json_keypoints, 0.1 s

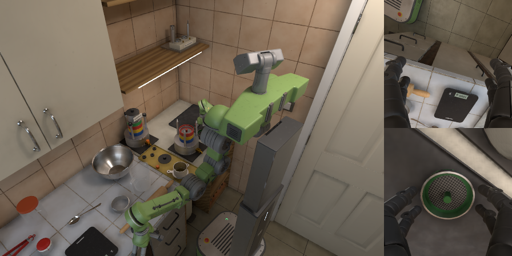R 543 -230 35, 0 0 -100, 71 70 0, 94, tips 18 -55 147, 18 55 147, -18 55 147, -18 -55 147. L 78 638 183, 0 0 -100, -45 89 0, 126, tips 18 74 147, 18 -74 147, -18 -74 147, -18 74 147. Base. Camera -384 824 1221, 55 -55 -63, -71 -71 0
{"right": {"points": [542.9, -229.6, 155.1, 502.2, -270.1, 35.4, 583.3, -190.0, 34.9], "thumb": [18.1, -55.2, 146.8], "index": [18.4, 54.9, 146.7], "middle": [-18.4, 55.0, 146.7], "ring": [-18.4, -55.1, 146.6]}, "left": {"points": [78.4, 638.1, 302.8, 44.9, 703.0, 182.8, 111.3, 572.8, 182.9], "thumb": [18.4, 74.0, 146.6], "index": [18.4, -74.1, 146.5], "middle": [-18.4, -74.1, 146.5], "ring": [-18.4, 74.1, 146.5]}, "base": [0.0, 0.0, 0.000]}

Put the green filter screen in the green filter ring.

{"right": {"points": [543.0, -229.9, 167.7, 502.3, -270.3, 48.0, 582.9, -190.5, 47.4], "thumb": [18.1, -53.6, 146.8], "index": [18.4, 54.1, 146.7], "middle": [-18.4, 54.2, 146.7], "ring": [-18.4, -53.4, 146.7]}, "left": {"points": [78.2, 638.0, 303.0, 44.8, 703.0, 183.0, 111.1, 572.8, 182.9]}}
